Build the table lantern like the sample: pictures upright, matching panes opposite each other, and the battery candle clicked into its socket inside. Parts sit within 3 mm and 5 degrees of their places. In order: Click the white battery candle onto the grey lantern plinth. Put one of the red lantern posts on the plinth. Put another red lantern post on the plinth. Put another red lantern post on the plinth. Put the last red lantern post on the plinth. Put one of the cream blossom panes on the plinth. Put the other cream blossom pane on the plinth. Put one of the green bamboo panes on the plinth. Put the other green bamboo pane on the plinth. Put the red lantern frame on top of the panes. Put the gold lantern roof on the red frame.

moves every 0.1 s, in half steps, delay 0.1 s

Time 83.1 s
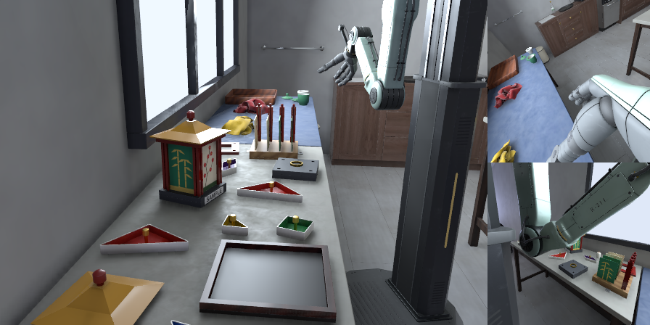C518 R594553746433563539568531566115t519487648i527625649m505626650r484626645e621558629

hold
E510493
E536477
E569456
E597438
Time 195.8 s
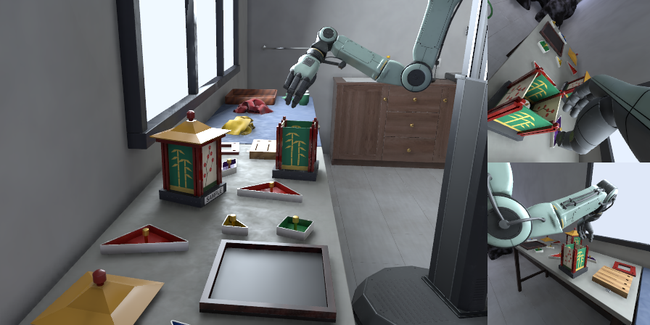C518 R542564642463593509456491410041t519526649i531587650m508587651r487548580e647543635

R436488556491534493500
R436498558491534491500
R436506558491534491500
R436512560493536493500
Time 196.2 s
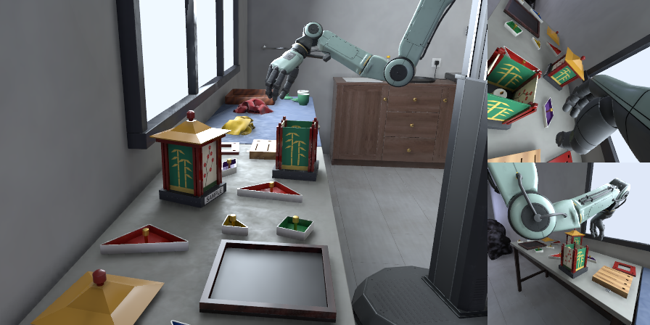C518 R528562655473596510434489426042t519526649i531587650m508587651r487548580e635539641

R436516558493536493500
R438518559493534493500
R440520559493534493500
R440520561493534493500
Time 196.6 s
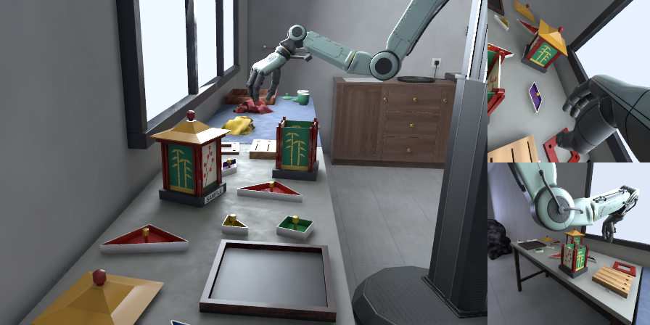C518 R512566670484598509414490450042t519526649i531587650m508587651r487548580e620533648

R440520561493534493500
R440520561491534493500
R441518563491534493500
R447514568493534491500
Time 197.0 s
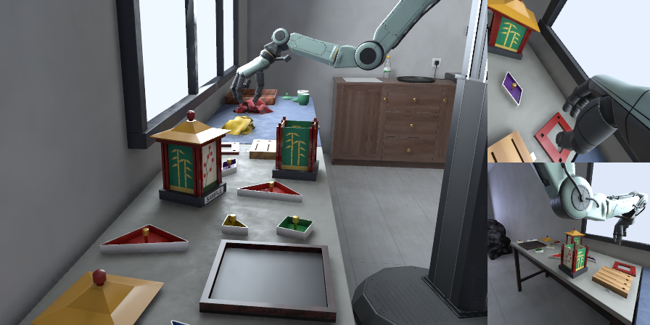C518 R500570682492600505404494472042t519526649i531587650m508587651r487548580e611526653

R453512570495534491500
R460508563495530493500
R471504551495524495500
R484502532498514498500
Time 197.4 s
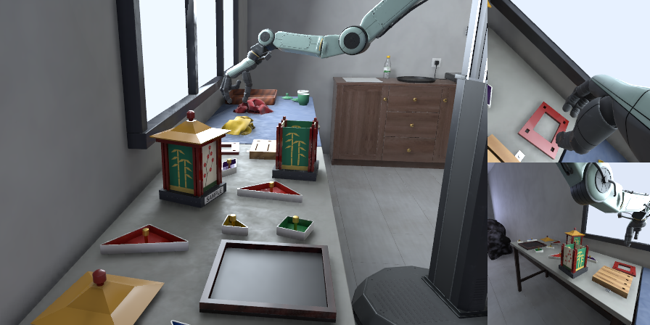C518 R491572696500600500400500496042t519526649i531587650m508587651r487548580e598514662

hold
hold
hold
hold
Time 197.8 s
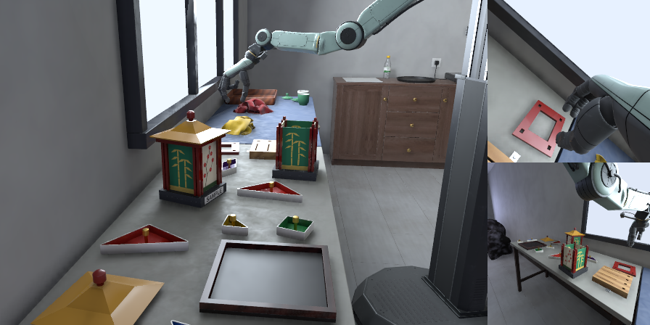C518 R489572698500600500400500500042t519526649i531587650m508587651r487548580e595510664

R500506500
R500514500e502516498
R500526500e502532498
R500538500e502542498
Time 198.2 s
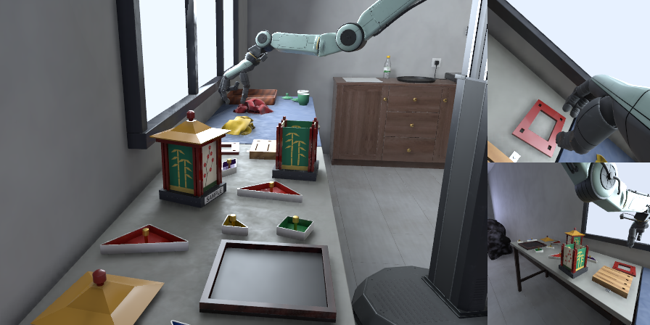C518 R489575698500600500400500500042t519526649i531587650m508587651r487548580e596511664

R500546500e502544500
R500554500e500544500
R500552500e500542500
R500544500e502542500
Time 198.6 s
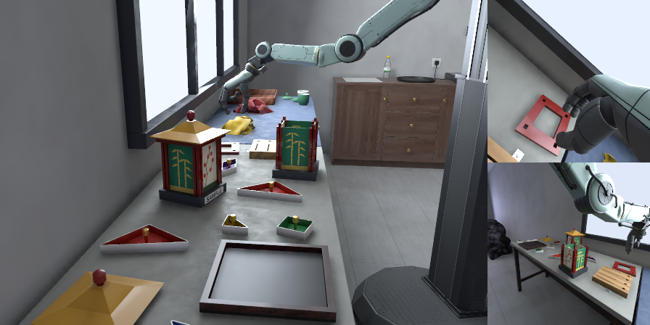C518 R490586698500600500400500500042t519526649i531587650m508587651r487548580e596521664

R500540500e502544498
R500542500e502544498
R500542500e502544498
R500542500e502544498
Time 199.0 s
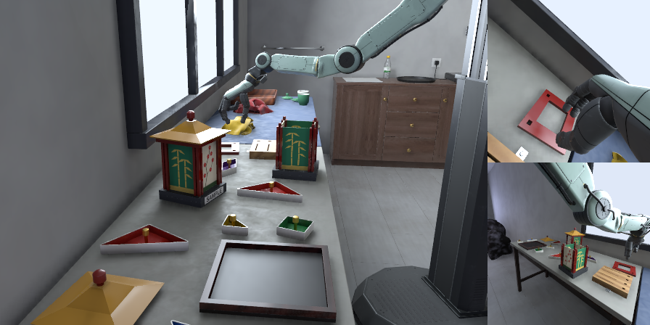C518 R489597698500600500400500500042t519526649i531587650m508587651r487548580e596533664

R500542500e502544498
R500542500e502544500
R500542500e502544500
R500540500e502544498
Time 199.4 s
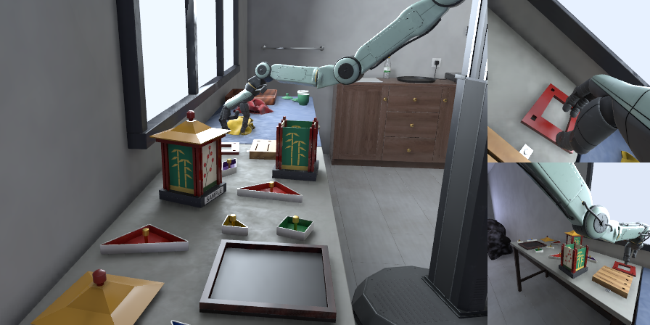C518 R489605698500600500400500500042t519526649i531587650m508587651r487548580e596540664

R500534500e502544498
R500522500e502534498
R500508500
R500500500
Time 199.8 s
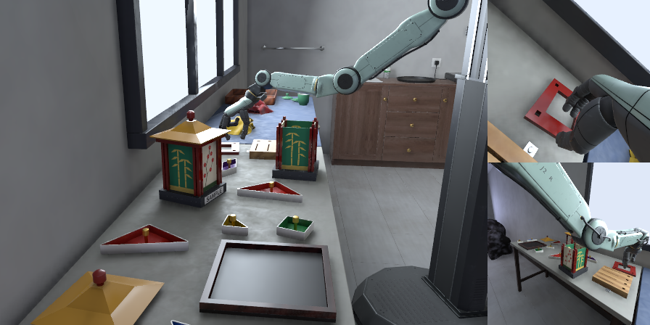C518 R489612699500600500400500500042t519526649i531587650m508587651r487548580e596549664

hold
hold
hold
R500514500500502500500
R500528500
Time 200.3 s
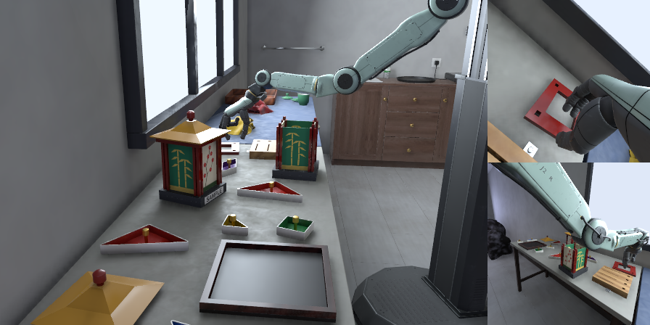C518 R489612699500600500400500500042t519526649i531587650m508587651r487548580e596549664

R500536498
R500538500
R500536500
R500528500
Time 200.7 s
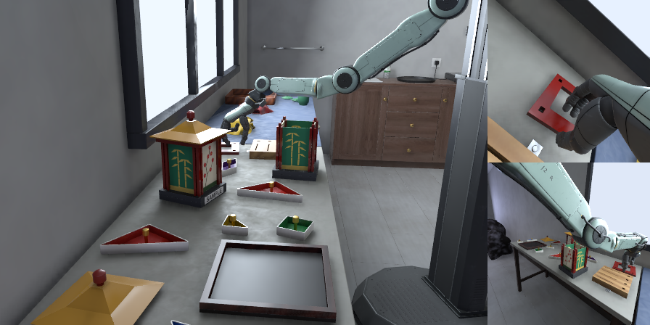C518 R489619698500600500400500500042t519526649i531587650m508587651r487548580e595549664

R500516500
hold
Rm500501500
hold
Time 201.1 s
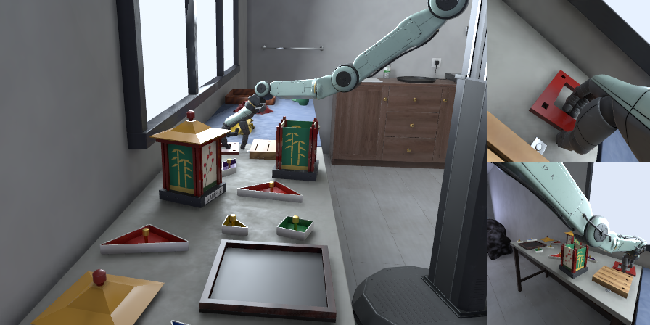C518 R489623698500600500400500501042t519526649i531587650m508586650r487548580e594547664

Rt501504500i500497500m500497500
R500504500t500506500i500494500m500494500
R500506500i500494500
Rt500506500i500494500m500494500
Rt500506500i500494500m500494500
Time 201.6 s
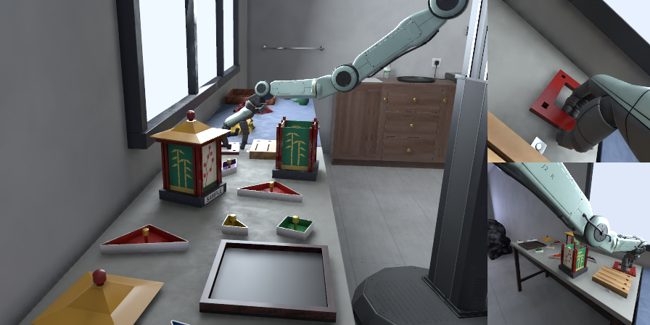C518 R490622699500600500400500501034t519529649i531582650m508582650r487548580e594547664

Rt500507500i500494500m500494500
R500506498502500502500t500507498i499497499m500498499
R502508498t501514496i499495498m500496497r500500497
Rt502521494i498492497m499492496r500500496
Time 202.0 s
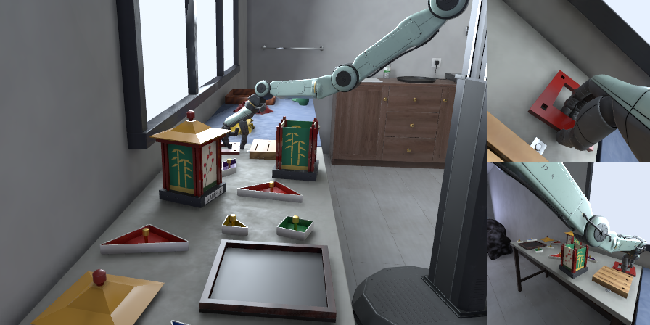C518 R489622699500600500400500501030t519529650i531578651m508578651r487548580e594548664

Rt502522494i499491497
R498506500i499490497m499491496r500500497
Rm500491497r500500497
R498504500r500500497
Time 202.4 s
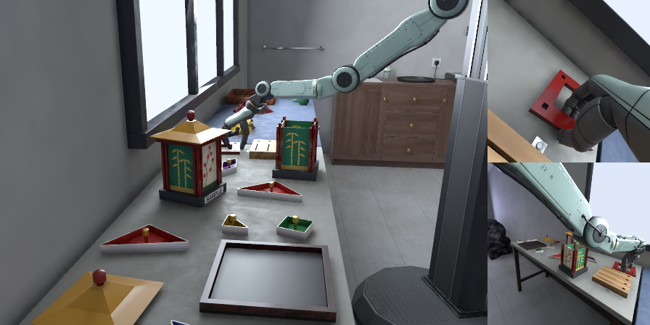C518 R490623699500600501400500501028t519531649i531578650m508578650r487548575e594548664

R500496500r500501497
R500488500r500501497
R500488500
Rr500501497
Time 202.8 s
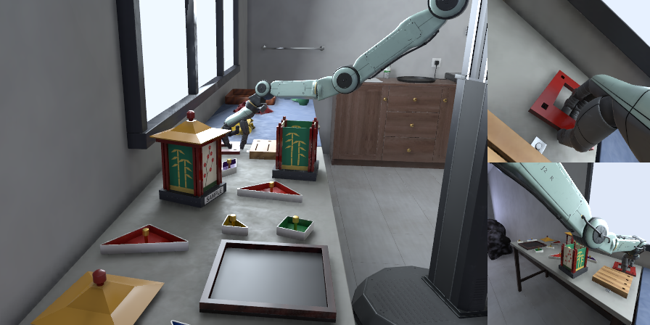C518 R490622699500600501400500501027t519532649i531578650m508578650r487549571e595549664

R500496498
hold
R500498500m499490496r499502499
R500490500e498486502
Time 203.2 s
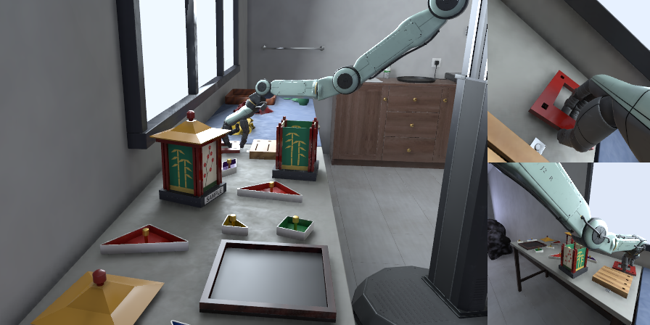C518 R490621698500600501400500501027t519532649i531578650m508579650r487550568e595549664

R500474500e498472502
R500458500e500462502
R502450500e502460500
R500444500e502458500
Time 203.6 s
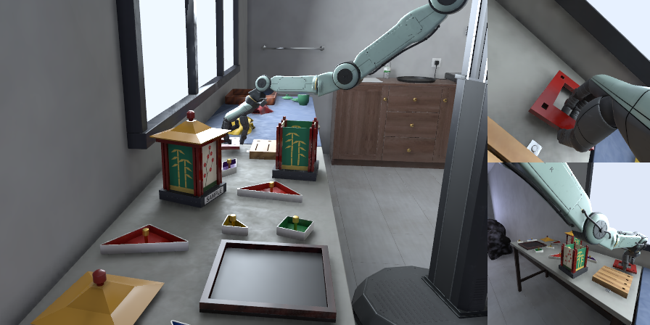C518 R490614698500600501400500501027t519532649i531578650m508579650r486552568e595541664

R500450500e500458500
R500456500e500458500
R500462500e500458502
R500472500e498456502
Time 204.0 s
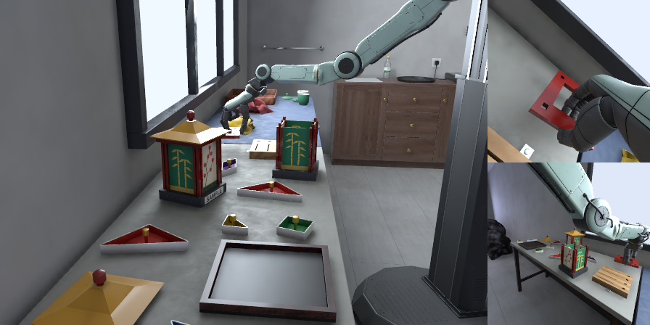C518 R490604699500600501400500501027t519532649i531578650m508579650r486552568e595534664

R502488498
hold
R500500500
hold
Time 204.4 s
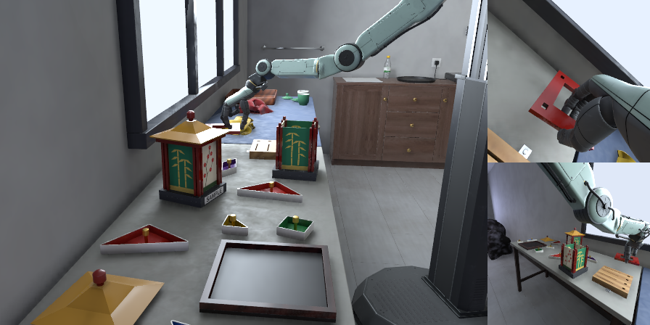C518 R490601698500600501400500501027t519532649i531578650m508578650r486552568e595529664

hold
R507488479
R512476457498502500500
R518470440500504500500
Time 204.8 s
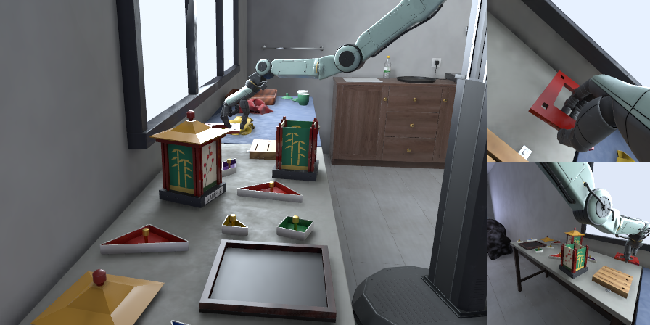C518 R490599696500600500400500501027t519532649i531578650m508579650r486552568e598533660

R519466432
R524466426500504500500
R528462421498506500500
R537458418498504500500
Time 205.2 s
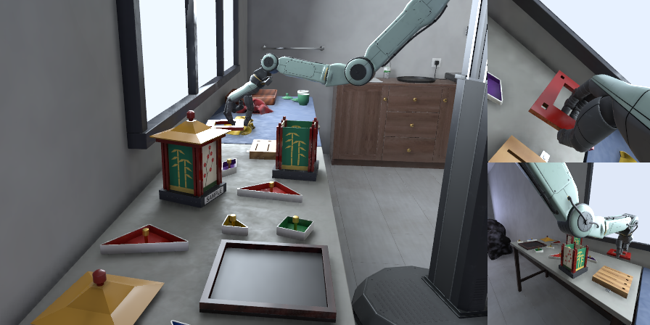C518 R494593683499600501400499504027t519532649i531578650m508578650r486552568e604541653

R545452419500504500500
R552448422500506500500
R560446429500506500500
R565448436498504500500
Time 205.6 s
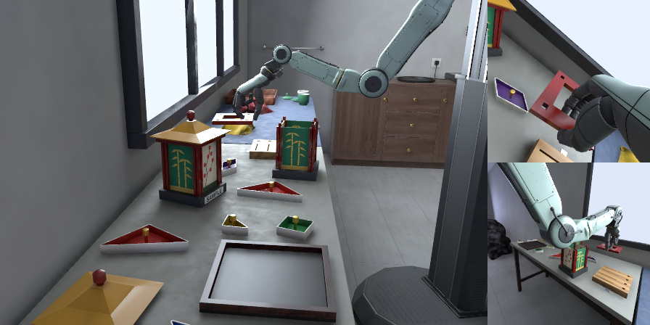C518 R506581663498600501400498509027t519532649i531578650m508579650r486552568e617552641

R570450439498504500500
R572456439498506498500
R575460437500506498500
R577466435500506500500
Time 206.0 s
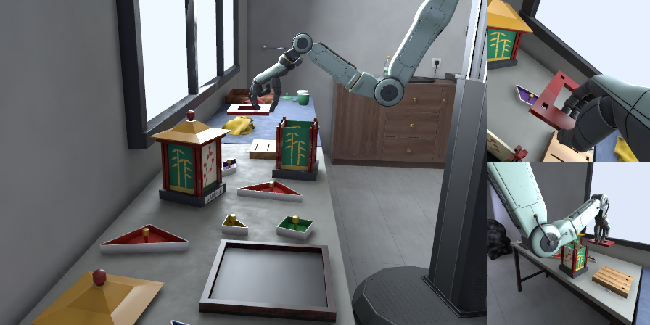C518 R522571649498600500401498513027t519532649i531578650m508579650r486552568e628557634

R579472434
R581478436498504498500
R581484436498506498500
R581492436500506498500
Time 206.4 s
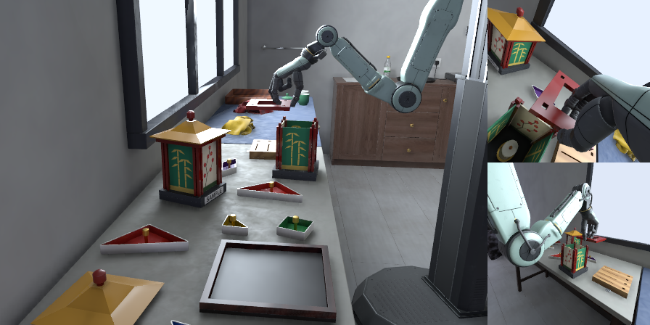C518 R537565637497600501401497517027t519532649i531578650m508579650r486552568e638560630

R581500436500506498500
R570510443498504500500t503520495
R552524456498502500500
R534532472500502498500
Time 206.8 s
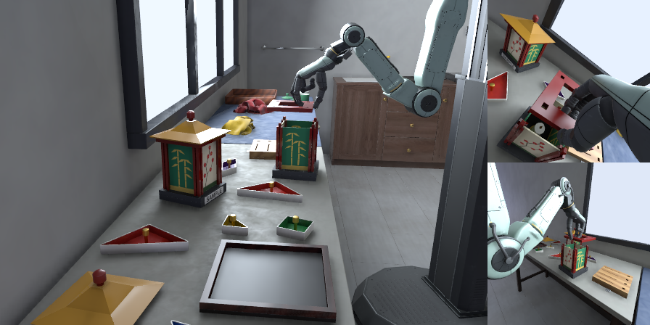C518 R556566622496600501402496521027t519532649i531578650m508578650r486552568e657563627

R516534488500502498500
R504526497
R500512500
R500502500
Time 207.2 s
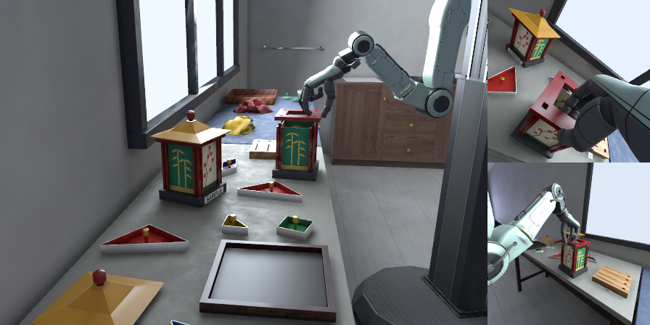C518 R560572619498600501403497522027t519532649i531578650m508578650r486552568e662563628

hold
hold
R496500499502502502500
R494504501
R498508500
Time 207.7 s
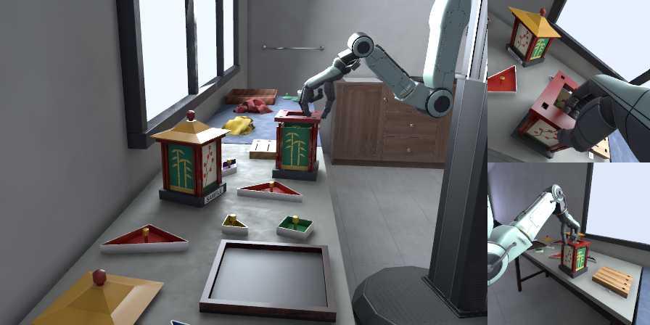C518 R559572619497600501403497523027t519532649i531578650m508578650r486552568e662563628

R500510500502500500500
R500512500
R500514500
R500512500
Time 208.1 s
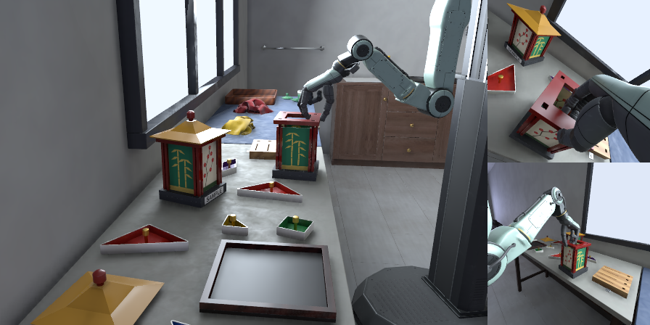C518 R559575619497600502403497523027t519532649i531578650m508578650r486552568e663563628

R500510500
R500506500
hold
hold
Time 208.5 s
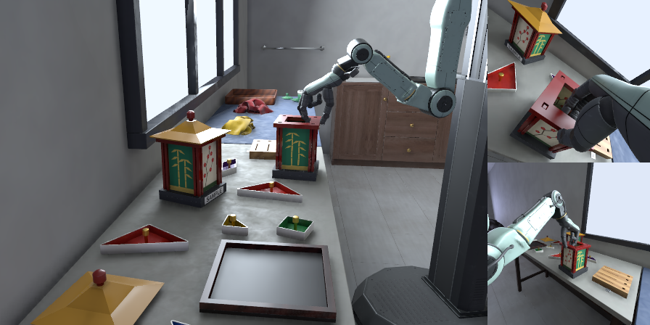C518 R559577619497600502403497523027t519532649i531578650m508578650r486552568e664563628

Rt501510498i499495499m500495498
R500498500t500501500i500499500m500499500
Rt500499500i500501500m500501500
hold
Rt500500499i500501500m500501500
Rt500499500i500501500m500501500
Rt500496500i500505500m500505500r500500501
Rt501494500i500507500m500507500r500498505
Rt501496500i500505500r500499506
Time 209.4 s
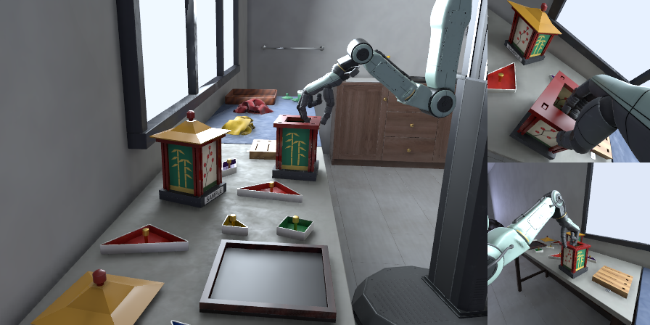C518 R559577619497600502403496523037t519527649i531583650m508583650r486552568e664563628

Rt500503500i500499500m500499500r500499506
R500492500r501499506
R502480500r501498505
R500470500t500501500r500498504
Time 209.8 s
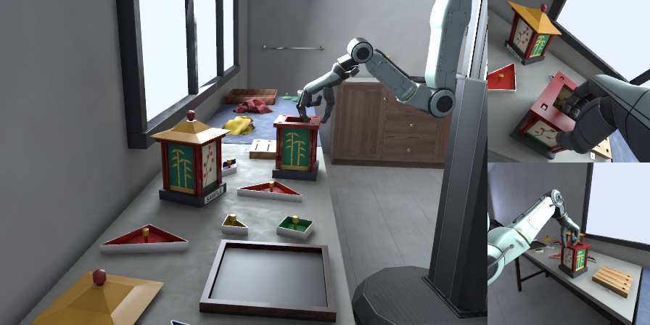C518 R559575619497600502403496523036t519528649i531584650m508584650r487549578e663563628

R500466500r500499502
R500470500
R500476500
R500486500
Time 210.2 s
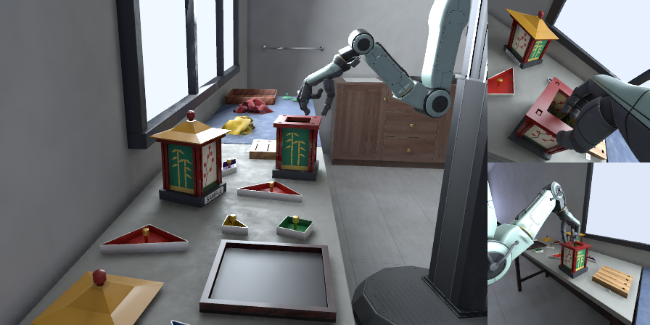C518 R559568619497600502403496523036t519528649i531583650m508584650r487548580e659563627

hold
R500498500
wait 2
B500500502
B500500508
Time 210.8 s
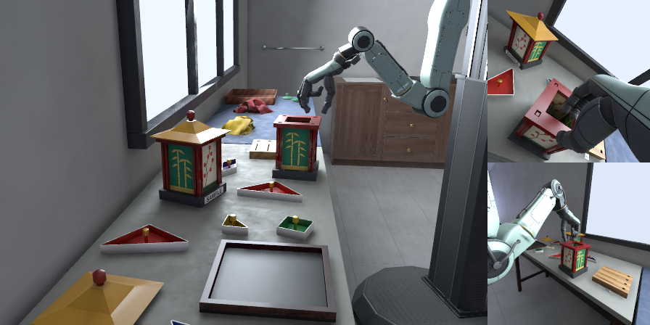C518 R559568619497600502403496523036t519528649i531583650m508584650r487548580e658563627

B500500516
B500500523
R500500498 B500500530
B500500536
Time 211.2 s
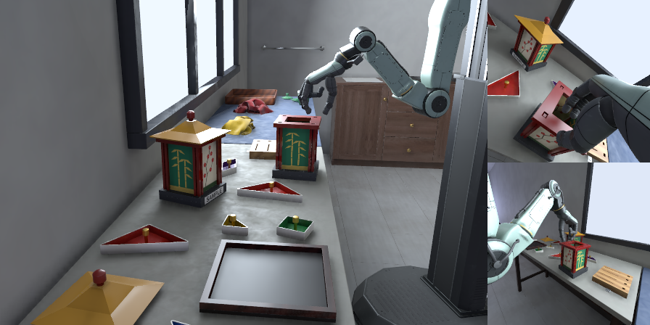C518 R560568613497600502402496518036t519528649i531583650m508584650r487548580e659563626

B500500542
B500500547
R501500498 B500500552
B500500556
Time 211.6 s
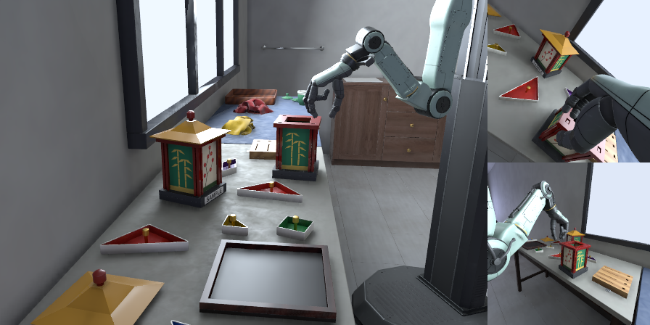C518 R563568598497600502400496506036t519528649i531583650m508584650r487548580e659563623

B500500560
B500500562
B500500565
B500500566
